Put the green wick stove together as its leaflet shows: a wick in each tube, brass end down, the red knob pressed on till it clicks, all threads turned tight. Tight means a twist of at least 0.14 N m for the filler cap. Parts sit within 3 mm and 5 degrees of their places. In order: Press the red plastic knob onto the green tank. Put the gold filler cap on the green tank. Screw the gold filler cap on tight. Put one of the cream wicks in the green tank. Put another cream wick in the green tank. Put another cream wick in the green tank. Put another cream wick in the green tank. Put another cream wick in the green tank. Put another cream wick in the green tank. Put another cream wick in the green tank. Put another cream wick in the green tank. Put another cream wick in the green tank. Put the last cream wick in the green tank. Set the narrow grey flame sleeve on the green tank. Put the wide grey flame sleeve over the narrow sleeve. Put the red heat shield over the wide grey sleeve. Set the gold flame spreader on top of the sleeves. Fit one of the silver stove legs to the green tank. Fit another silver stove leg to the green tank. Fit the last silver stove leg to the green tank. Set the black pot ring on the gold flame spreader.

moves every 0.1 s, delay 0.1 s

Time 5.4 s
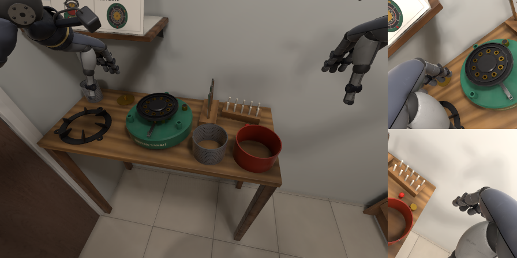C546 R571548333500600500517500598096t515488623i521606624m504606625r487607622l472604602e626534265 L441561354500600500483500401096t515512623i521394624m504394625r487393622l472396602e379557295

hold
Rm500498500
Ri498500500m500481499r500489501l500498501
Ri496500500m500456485r500458494l502476507
Ri495500500m502445462r502437467l506446496
Rm502460457r503450448l507440468
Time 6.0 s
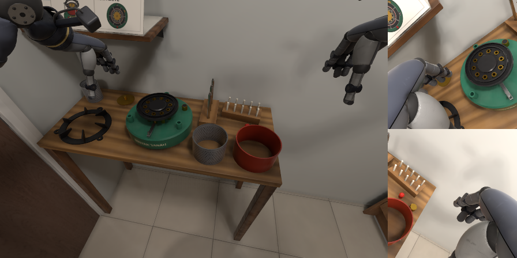C546 R571548333500600500517500598080t515488623i517606624m504560608r488561613l474576609e626534265 L441561354500600500483500401096t515512623i521394624m504394625r487393622l472396602e379557295

Ri498500500m502483470l505463455
Rl501490465
Rm500499494l500500486
Rm500500495r500501495l500501494
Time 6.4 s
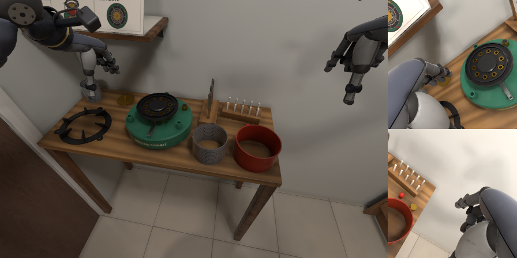C546 R571547333500600500517500598071t515488623i515605624m506543578r490539571l478539563e626534265 L441561354500600500483500401096t515512623i521394624m504394625r487393622l472396602e379557295

hold
Li501500500r500511501l500502501
Li502500500m501500500r500542494l502524507
Li502500500m502500500r502563467l506554496
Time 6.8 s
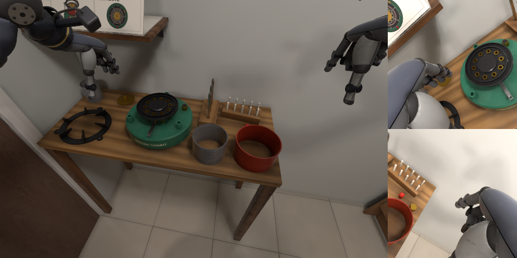C546 R571547333500600500517500598071t515488623i515606624m506543574r490540566l479539560e626534265 L441561354500600500483500401096t515512623i522395624m505394625r487424620l473412608e379557295

Lr503550448l507560468
Ll505537455
Ll501511465
Ll500500486
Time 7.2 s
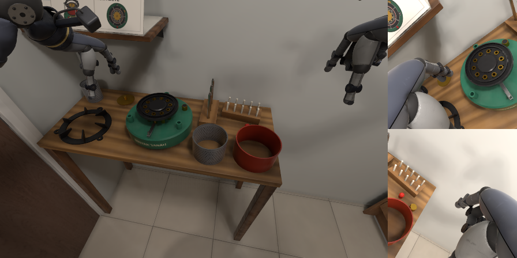C546 R571547333500600500517500598071t515488623i515606624m506543574r490540566l479539560e626534265 L441561354500600500483500401096t515512623i523394624m506394625r490461571l479462566e379557295

Lr500499495l500499494
R500498500 L500498500
R500494500e500494500 L500494500r500500498e500494500
R500489500e500488500 L500489500r500500499e500488500
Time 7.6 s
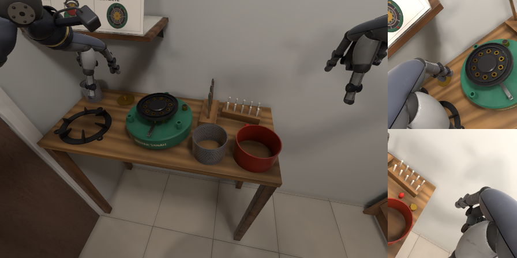C546 R571547333500600500517500598071t515488623i515606624m506543574r490540566l479539560e626534265 L441561354500600500483500401096t515512623i523394624m506394625r490460567l479461560e379557295

R500484499e500483500 L500484499e499483499
R500479499e500480500 L500479499e500480500
R500474500e499477501 L500474500e501477502
R500475500e499477501 L500475500e502478502
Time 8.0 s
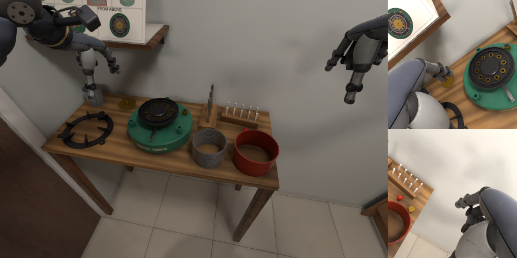C546 R571546333500600500517500598071t515488623i515606624m506543574r490540566l479539560e625534265 L441560354500600500483500401096t515512623i523394624m506394625r490460566l479461560e379556295

R500477500e500478501 L500477500e501478501
R500477500e500477500 L500477500e500477500
R500477500e500477500 L500476500e500477500
R500478499e500478500 L500477500e500478500
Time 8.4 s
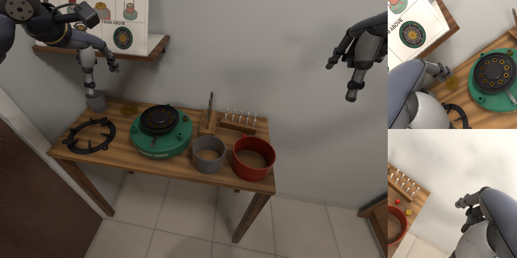C546 R571546333500600500517500598071t515488623i515606624m506543574r490540566l479539560e625533265 L440560354500600500483500401096t515512623i523394624m506394625r490460566l479461560e379556295

R500478499e500478500 L500478500e500478500
R500478500e500478500 L500478500e500478500
R500478500e500478500 L500478500e500478500
R500478500e500478500 L500478500e500478500
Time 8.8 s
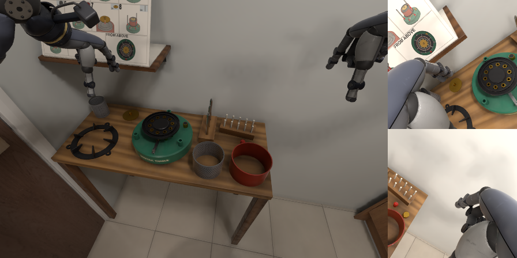C546 R571546333500600500517500598071t515488623i515606624m506543574r490540566l479539560e625533265 L440560354500600500483500401096t515512623i523394624m506394625r490460566l479461560e379556295

R500479500e500478500 L500479500e500478500
R500478500e500478500 L500478499e500478500
R500479500e500479500 L500479499e500478500
R500479500e500479500 L500479500e500479500
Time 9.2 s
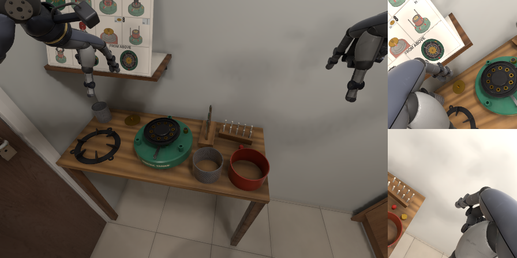C546 R571546333500600500517500598071t515488623i515606624m506543574r490540566l479539560e625533265 L440560354500600500483500401096t515512623i523394624m506394625r490460566l479461560e379556295

R500479500e500479500 L500479500e500479500
R500479500e500479500 L500479500e500479500
R500480499e500480500 L500480500e500479499
R500483499e501481499 L500483500e498480498
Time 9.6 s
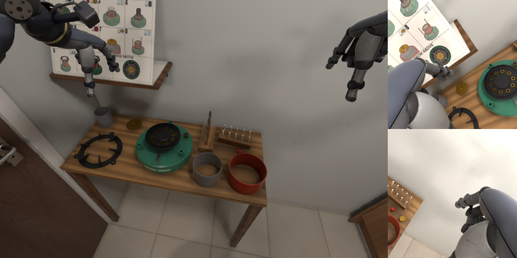C546 R571546333500600500517500598071t515488623i515606624m506543574r490540566l479539560e625535265 L441560354500600500483500401096t515512623i523394624m506394625r490460566l479461560e379558295

R500489500e501485498 L500488500e498484497
R500495500
hold
hold
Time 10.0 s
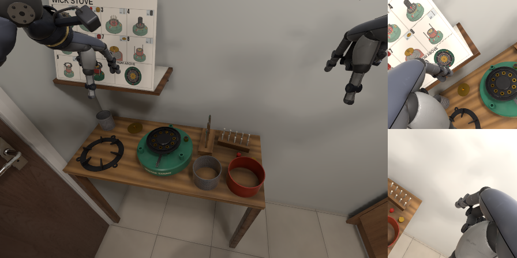C546 R571547333500600500517500598071t515488623i515606624m506543574r490540566l479539560e626534265 L440561354500600500483500401096t515512623i523394624m506394625r490460566l479461560e379556295

hold
hold
L500499499
B502500505
B506500516
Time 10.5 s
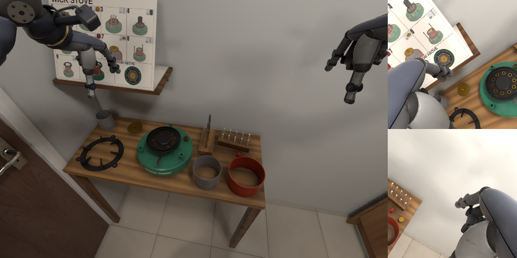C546 R571547333500600500517500598071t515488623i515606624m506543574r490540566l479539560e625534265 L441561354500600500483500401096t515512623i523394624m506394625r490460566l479461560e379556294

B510500531
R498500503 L498501502 B515501545
B520501557
R497500503 B523501565
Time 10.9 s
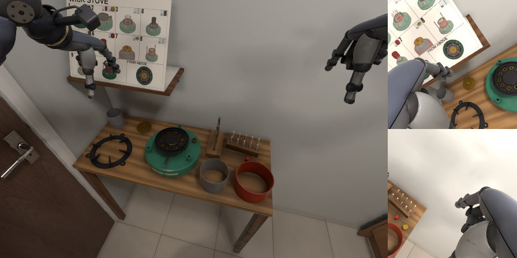C546 R571547333500600500517500598071t515488623i515606624m506543574r490540566l479539560e624534269 L440561354500600500483500401096t515512623i523394624m506394625r490460566l479461560e377556293

R498500502 L498501501 B525502571
B526502575
B526502574
B525502570
